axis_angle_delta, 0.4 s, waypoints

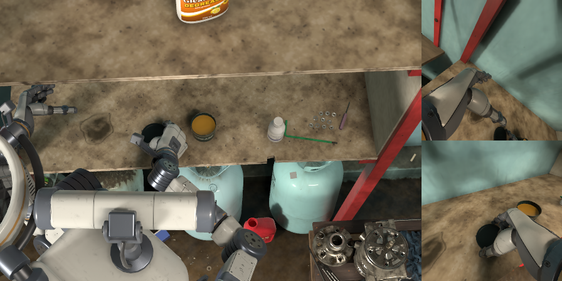R 347 272 14, -3 60 -80, 100 4 0, 49, tips 16 4 127, 15 90 127, 6 44 68, -10 40 61, -21 39 55. L 221 449 197, 89 -29 -36, -19 -94 29, 96, tips 15 12 123, 21 -106 124, 4 -106 125, -13 -107 122, -28 -104 102. Camera -93 -308 1720, 29 25 -92, 67 -74 1

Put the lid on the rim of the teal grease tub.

right position: 0.0 0.0 -0.3; rotation: -0.95 0.19 -0.26 0.2; gripper: 5.7; thumb: -0.1 -0.7 -0.1; index: 0.0 0.6 -0.1; middle: 0.0 0.1 -0.3; ring: 0.0 0.1 -0.3; little: 0.0 0.1 -0.3
left position: 0.0 0.0 0.0
